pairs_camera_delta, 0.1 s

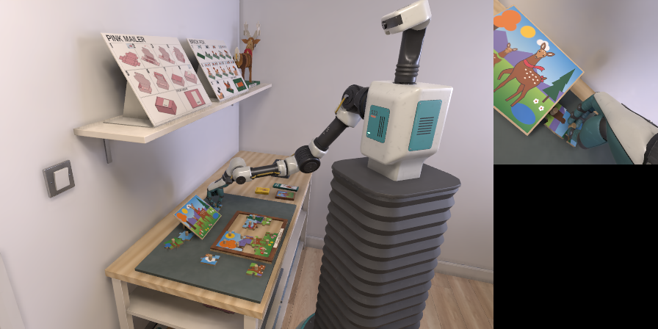R -151 188 1475, -3 93 37, -98 -10 17, 4, tips 15 36 124, 24 54 126, 6 55 125, -10 42 59, -21 40 54. Base. Camera 742, 1 -93 -36

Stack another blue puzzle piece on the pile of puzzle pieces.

position x=+0 y=+2 z=+0 rotation rx=-0.1 ry=+0.0 rz=+0.0 grip=-4 thumb thumb_x=+0 thumb_y=+5 thumb_z=-2 index index_x=-1 index_y=-3 index_z=-1 middle middle_x=+0 middle_y=-3 middle_z=-1 ring ring_x=+0 ring_y=+0 ring_z=+0 little little_x=+0 little_y=-1 little_z=+1 | base forward=+0 left=+0 turn_left=+0.0
